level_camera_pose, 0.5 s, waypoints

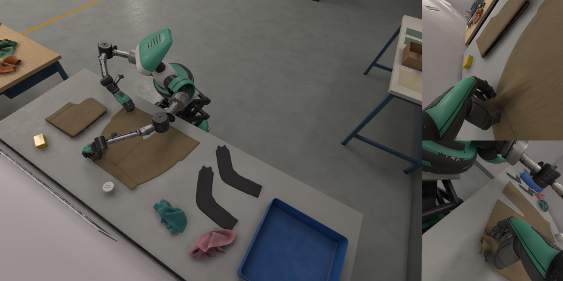R -525 1146 1062, 2 100 -1, 86 -2 -51, 37, tips 16 26 123, 21 77 125, 4 78 124, -12 78 122, -28 79 109. L -631 1145 654, -13 98 -17, 86 3 -51, 36, tips 15 -25 123, 21 -74 125, 4 -78 124, -13 -76 121, -27 -78 109. Base. Camera 1161, 4 82 57, 100 -5 0
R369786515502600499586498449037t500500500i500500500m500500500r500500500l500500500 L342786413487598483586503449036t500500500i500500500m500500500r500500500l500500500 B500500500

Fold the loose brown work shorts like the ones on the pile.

R370787515501600499586498450021t500507499i500491499m500492500r500491500l500492500 L343787413487598483586503449021t501492499i500508500m500508500r500509500l500509500
